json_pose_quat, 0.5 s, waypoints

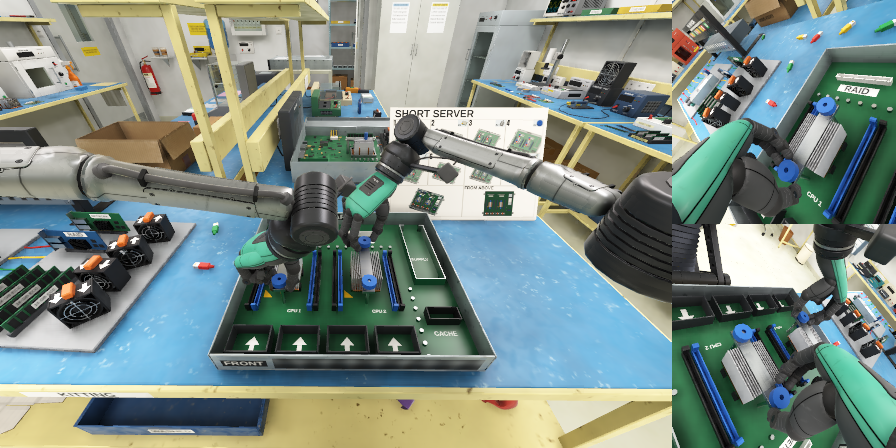R 553 -58 84, 0 0 -100, -51 86 0, 30, tips 15 24 124, 23 69 125, 6 69 125, -10 40 66, -21 39 60. L 450 102 81, 0 -3 -100, -50 -87 2, 31, tips 15 -24 125, 24 -69 125, 6 -70 125, -10 -40 66, -21 -39 59. Base. Camera 159 0 433, 79 0 -61, 0 -100 0
{"right": {"position": [0.553, -0.058, 0.084], "rotation": [0.000, -0.264, 0.965, 0.001], "gripper": 0.030, "thumb": [0.015, 0.024, 0.124], "index": [0.023, 0.069, 0.125], "middle": [0.006, 0.069, 0.125], "ring": [-0.010, 0.040, 0.066], "little": [-0.021, 0.039, 0.060]}, "left": {"position": [0.450, 0.102, 0.081], "rotation": [0.012, 0.966, -0.258, 0.003], "gripper": 0.031, "thumb": [0.015, -0.024, 0.125], "index": [0.024, -0.069, 0.125], "middle": [0.006, -0.070, 0.125], "ring": [-0.010, -0.040, 0.066], "little": [-0.021, -0.039, 0.059]}, "base": [0.000, 0.000, 0.000]}

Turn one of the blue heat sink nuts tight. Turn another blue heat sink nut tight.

{"right": {"position": [0.555, -0.059, 0.082], "rotation": [-0.002, -0.498, 0.867, 0.002], "thumb": [0.014, 0.024, 0.124], "index": [0.023, 0.068, 0.125], "ring": [-0.010, 0.040, 0.065], "little": [-0.021, 0.040, 0.059]}, "left": {"position": [0.450, 0.103, 0.082], "rotation": [0.011, 1.000, -0.007, -0.001], "thumb": [0.016, -0.023, 0.124], "ring": [-0.010, -0.041, 0.065]}}
